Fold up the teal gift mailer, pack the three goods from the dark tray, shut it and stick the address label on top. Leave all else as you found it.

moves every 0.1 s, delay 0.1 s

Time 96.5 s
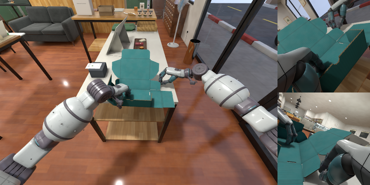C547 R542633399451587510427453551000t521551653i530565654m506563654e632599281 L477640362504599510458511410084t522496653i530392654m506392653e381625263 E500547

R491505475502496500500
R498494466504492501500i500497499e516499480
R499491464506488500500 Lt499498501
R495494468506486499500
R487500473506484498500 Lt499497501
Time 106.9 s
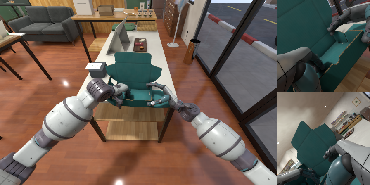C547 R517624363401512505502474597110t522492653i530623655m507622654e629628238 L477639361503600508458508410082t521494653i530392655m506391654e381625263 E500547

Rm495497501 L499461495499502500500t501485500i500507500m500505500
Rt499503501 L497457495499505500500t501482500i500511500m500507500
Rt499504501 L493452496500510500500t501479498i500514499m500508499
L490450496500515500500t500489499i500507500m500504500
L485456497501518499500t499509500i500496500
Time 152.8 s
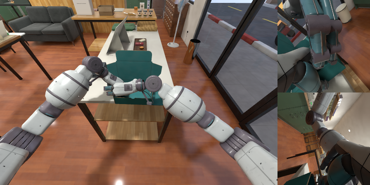C547 R462615359433557548426454451017t522539653i530576655m506577654e606618285 L464638376491598518401490506005t522453652i530428653m506427653e384612284 E500547

R499508501
R501510501
R501510500
R501510500
R500512500
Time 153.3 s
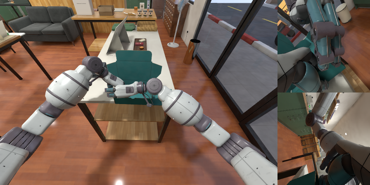C547 R462618359430553547429452449014t519542652i530576655m506577654e603624281 L464638376491598518401490506005t522453652i530428653m506427653e384612284 E500547

R500514500t504495501
R500514501t507493502
R499513501t508491503
Rt509488504
Rt510486505
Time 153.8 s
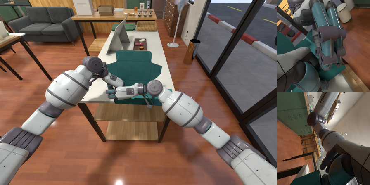C547 R462621359430553548429452448008t513548650i530576655m506577654e602625280 L464638376491598518401490506005t522453652i530428653m506427653e384612284 E500547

Rt512485505
Rt513484505
Rt514483505 L500503501t500492497i500503499
Rt516482505 L500502501t500498500i500501500m500501500
Rt517481505 Lt500501500i500499500m500499500
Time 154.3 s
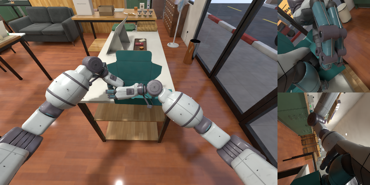C547 R462620359430553548429452448010t513546651i530576655m506577654e603625280 L464638376491598518401490506005t522453652i530428653m506427653e384612284 E500547

Rt519480505
Rt520479505 L500502501t500501500i500499500m500499500
Rt522478504 Li500498500m500498500
Rt522478504 Lt500503500i500496500m500496500
R499513502t523477504 Li500495500m500498500
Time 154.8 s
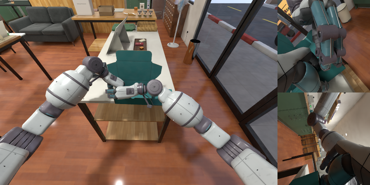C547 R462620359430552548429453448012t516544652i530576655m506577654e603625280 L464638376491598518401490506009t522456653i530426653m506425653e384612285 E500547

Rt524477504
Rt524477503 Li500496501
Rt525476503
R499511502t525476503
R499500502t526476503e502495504
R503489501496501500500t526475503i500501500m500501500e508490506
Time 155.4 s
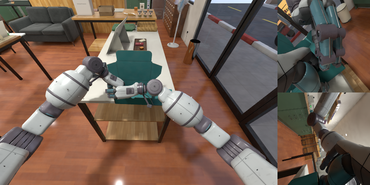C547 R462619360430552548429453448014t518542652i530576655m506577654e603625280 L464638376491598518401490506014t522458652i530423653m506424653e385612285 E500547

R515483498494503500500t523477502
R529483494491506500500t518480500i500503500m500502500
R543486493489509501500t504492500m500502500 Li500499501
R550490494488509502500t486511499i500503499m500503500
R553499496488509503500t482516499i500502500e542489469
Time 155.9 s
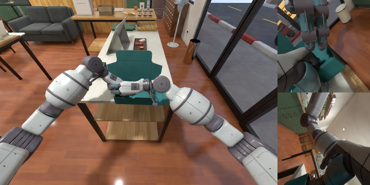C547 R472611357433557548425447459041t544517655i530579655m506579654e614618278 L464638376491598518401490506014t522458652i530423653m506423653e385612284 E500547

R554505498488508504500t486511499i500504500m500504500e539491466
R555508499489508504500t491505499e535492464
R555508499488508504500t495500499i500503500m500504500e532492463
R555508499488509504500i500502500e531489464
R555508499488509504500i500502500e529488464
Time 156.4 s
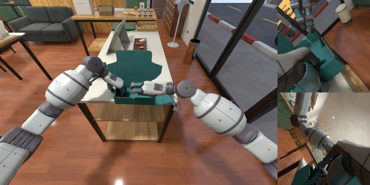C547 R501612355437563545425436483031t523532653i530583655m506583654e633613261 L464638376491598518401490506014t522458652i530423654m506423653e385612284 E500547

R554508498489508504500t499497500i500503500m500503500e527487465
R553509498489508505500m500502500
R549513497490510507500t500496500i500503500m500503500 Li501499500
R545517496490513510500t500498500
R543519495490514511500t500497500i500503500m500503500e505509452
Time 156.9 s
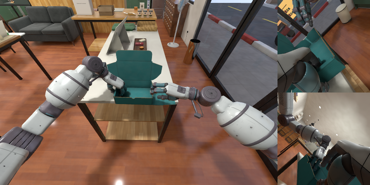C547 R529616354437566542430429508038t521529653i530587655m506587654e646608241 L465638376491598518401490506014t522458652i530423653m506423653e385612284 E500547

R543519495491514512500i500502500e501510453
R542518495491513512500t500496500i500504500m500504500 Li500499501
R539518495492513511500t500498500i500502500m500502500
R532515496493511509500t500497500i500503500m500503500
R522511497495508506500 Li499499500
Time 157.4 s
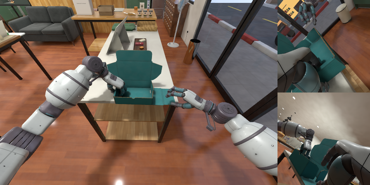C547 R551625351434560546452420535047t521525653i530592655m506592654e646613217 L465638376491598518401490506014t522458652i530423654m506423653e385612284 E500547

R511506499498504503500
hold
hold
hold
hold
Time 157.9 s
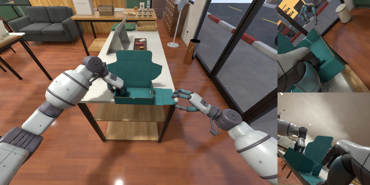C547 R557627350434558548459419541050t521523653i530593655m506593654e644616211 L465638376491598518401490506014t522458652i529423653m506423653e385612284 E500547

L499501500500498497500
L499501500500497495500t500501501i501497501m499499501
L500500499500498496500t500498501i501500501m499503501
Li500501501
Lt500496500i500503501m500504500
Lt499495500i500504500m501500500
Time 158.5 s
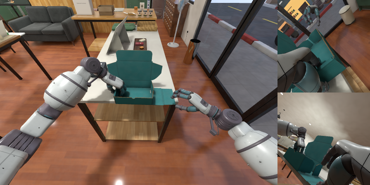C547 R557627350434558548459419541050t521523653i530593655m506594654e645616211 L465638375496598518400495504012t522457653i530423654m505425654e384613282 E500547

L499501501i500505500
Lt500501500i500506500
Lt500495498i500503499m500502499
Lt501484494i500508496m500505498
Lt503474490i499513494m500508497
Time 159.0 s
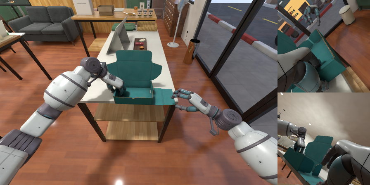C547 R557627350434558548459419541050t521523653i530593655m506594654e644616211 L465638375496598518400495504008t521455654i530428655m506425654e384613282 E500547

Lt503472489i499516494m500508497
L500500497t503474490
L501500495i500516494
L500501493500499500500m500509496
L500501493
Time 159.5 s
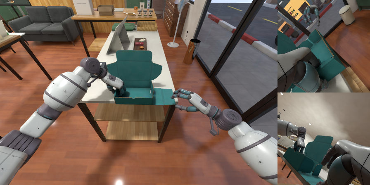C547 R557627350434558548459419542050t521523653i530593655m506593654e644616210 L465638374496598518400495504004t521451653i529427654m506427654e384613281 E500547

L499501493500499500500
L500501494t502481492i500513495m501506497
Lt501493498i500504499m500502499
Lt500501500i500499500m500499500
hold
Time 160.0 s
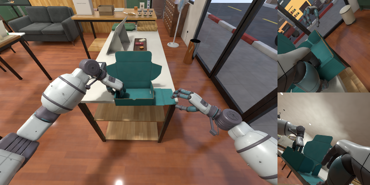C547 R557627350434558548459419541050t521523653i530593655m506594654e644616211 L465638371496598518400495502004t522452653i530427654m506427654e382614279 E500547

Li500499500m500499500
Lt500500499i500499500m500499500
Lt500502500i500496500m500497500
Lt500509500i500492500m500493500
Lt500511500i500489500
Lt500508500i500490500
R501502499500500501500 L500498499i500492501m500500501
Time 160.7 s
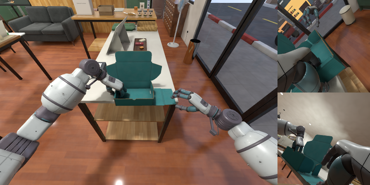C547 R557627350434558548459419542050t521523653i530593655m506594654e644616211 L465638371496598518400495502017t521459653i530422654m505421654e382614279 E500547

R503513493504497504500e482520490 L499484499500500496500i500494501
R507524486509494507500e462538482 L500468499500501491500t500499500
R508531481511492509500e445550480 L502458499499502491500i500503500m500502499
R508531482511492510500e445545487 L507458500498502494500t500497500i500506500m500503499
R506533485510492509500e451536496 L522469501498500499500t500497500i500509500m500504500
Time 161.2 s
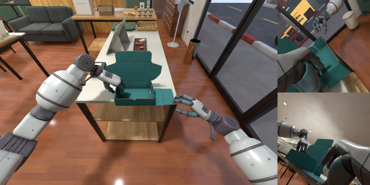C547 R559635345427547549463412530050t521523653i530593655m506594654e631629204 L465627371505598517400504504027t521464653i530413654m505420655e381612280 E500547

R504532490509494509500e452532503 L536483501498499503500t500497500i500509500m500504500
R500534495506496508500e458526508 L539504501498499505500t500497500i500504500
R496534500504498507500e467519511 L532522501499499504500t500502500i500499500m501500500
R494530505503499506500e475514515 L520539501499500502500t500497499i500502499m500502499
R494527510503500505500e480511519 L510548501t500501500i500501500m500500501
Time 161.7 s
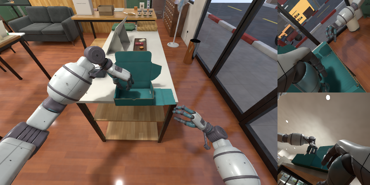C547 R559651341417528548476404514050t521523653i530593655m506594654e607644205 L480623371501599514400501503016t522460653i530422654m506425654e390611289 E500547

R496517521 L504540501t500499500i500501500m500501500
R497503529t500502500i500498500m500498500 L502526501501500500500t500493498i500504499m500502499
R499482522499499498500t500504500m500499500 L501515500t501486497i500508498m500505498
R500466510497499496500t501507499i500495499m500498499e519491501 L500512500t501488497i500508498
R499457505496499493500t500501500i500499500m500499500e530486495 L498511499
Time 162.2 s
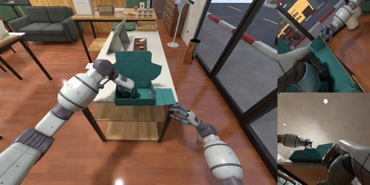C547 R557655350415522548480403511047t521524653i530592655m506592654e602647217 L484639371501599514400500503006t522453651i530427653m506427653e393617285 E500547

R496457507495498491500t500498500e535482500 Lt499511503i500495502m500496501
R493460509495496489500e537478508 Li500493503m500495502
R490462508495494489500e540474517 Li501492504
R488464508494491488500m500502501e541470527 Lt500507502i501491504
R487468509494488486500e540466536 Li501491503
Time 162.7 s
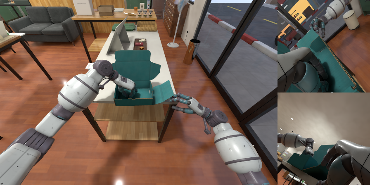C547 R555635354418540541464408517045t521525653i530591655m506590654e620637220 L484639372502599514400501503008t521456652i529429653m506425654e393617285 E500547

R487472511495487486500e534465543 Lt500504501i501490503
R486476513495487485500 Li501489503
R484479514497488485500
R482481515499489484500 Li501488503
R480485515502490484500 L499512500t500503501i501487503
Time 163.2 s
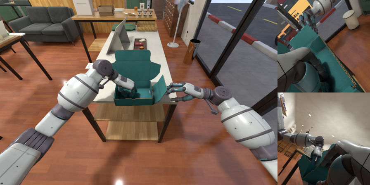C547 R548622358425564519438423514046t521525653i530591655m506591655e636620242 L483639372501599514400501503012t521459653i530429654m506425655e393617285 E500547

R479487517504491483500 Li501486503
R476488517506492483500m499502500 Li501486504
R475488516508494483500 Li501486504
R480492511506496488500m499501499 Lt500504501i501485504
R488495507504497493500 Li501484504
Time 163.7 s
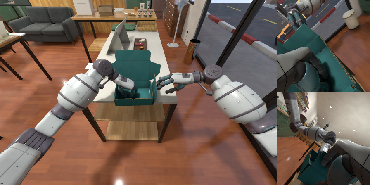C547 R538615365445582515417445498046t521525653i530591655m505592655e636609264 L483638372501599514400501503012t521459653i530428654m506425655e393617286 E500547

R495499504502499497500
Rm501501500 Li501484504
Li501483504
Li501482504
Rm500500501
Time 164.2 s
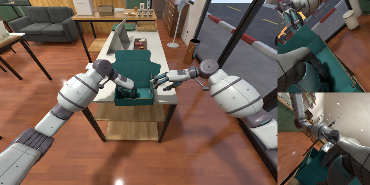C547 R535614367450585517413451494046t521525653i530591655m506592654e635607268 L483638372501599514400501503014t521461654i530427654m506425655e393617286 E500547

Lt500501500i501481503
R500501503
R500502503
Li501481504
R500502502
Lt500501500i501481504
hold
R495502505500499499500 Li501480504
R486503510500497497500e490496518
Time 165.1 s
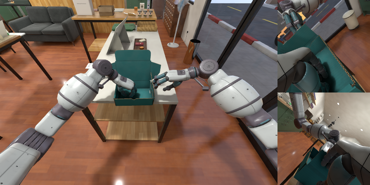C547 R535614367450585517413451494046t521525653i530591655m506591655e634607268 L483638372501599514400501503014t521460653i530426654m506425655e393617286 E500547

R479505512499496496500
R476507512
R477511509500500497500i500501500 Lt501500501i501479505
R479513507500501494500i500504500
R483514505500502491500t500501500i500503500m500499499 Lt501499500
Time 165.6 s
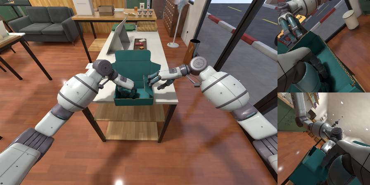C547 R526616371453587514412454491045t521525653i530588654m506592655e628607277 L483639372501599514400501503014t521460653i530426654m506425655e393617286 E500547

R488511504500502490500i500503501m500499500
R492508503501502490500t500500501 Lt500499499i501478503
R495506502500502490500t500504500i500498500m500499500 Lt499500500
R496506502500502491500t501508499i500494499m500497499 Li501478503
R496506503500502491500t501512498i500492499m500495499
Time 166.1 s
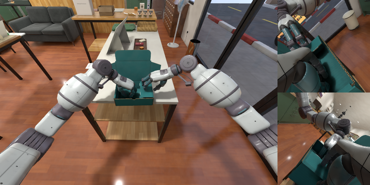C547 R520621373470594516405470493045t521526653i530591655m506591655e625604283 L483638372501599514400501503013t522459653i530426655m506425655e393617286 E500547

R496508503500502491500t500507498i500494499 Li502477504
R497511502500501491500t500505499
R497514502500501491500
R498516502500501491500t500503500i500499500e498494507
R499517502500501493500t500501500i500501500m500501500
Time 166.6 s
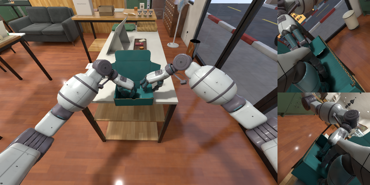C547 R519625373485598517401486496033t521531652i530584654m506586654e624601288 L483638372501599514400501503014t521460654i530425655m506425655e393617286 E500547

R500518502500501495500
R500518501500501497500t501504500i500499500m500499500
R501517502500500498500 Li501478503
R502517502
R502516502t501505499i500497500m500499500
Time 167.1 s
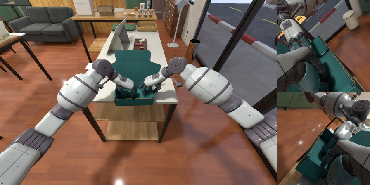C547 R519632374494598517400494498034t521531653i530585654m506585654e623601289 L483638372502599514400501503014t521460654i530425655m506425655e393617286 E500547

R503513502t500506499i500496500m500498500
R504508502t500506499i500496500
R505505502t500507499i500496500m500498500
R505503502t501507499i500495499m500497500
R504503502t501507499i500494499m500497500 Li501479503
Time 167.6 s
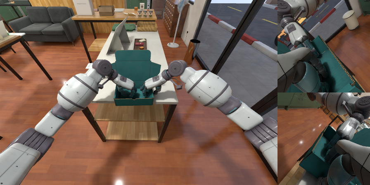C547 R520636374494598517400495497027t521535652i530582654m506583654e623602287 L483638372502599514400501503015t521460654i530424655m506425655e393617286 E500547

R503503502t501508498i500492498m500496499
Rt501509498i500491498m500496499 Li501481503
Rt501510498i499490498m500496499
Rt501511498m500496499 Li501482504
Rt501512497i500490498m500496499
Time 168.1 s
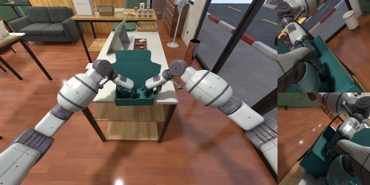C547 R521636374494598518400495497023t522538652i530581654m506581654e624602287 L483638372502599514400501503015t521460654i530423655m506425655e393617286 E500547

Rt501514496i500489497m500495499 Li501482503
Rt502515496i500488497m500494499 Li501482503
hold
Rt502517495i500487496m501494498 Li501483503
hold
R503502502500500504500t502519495i499486496
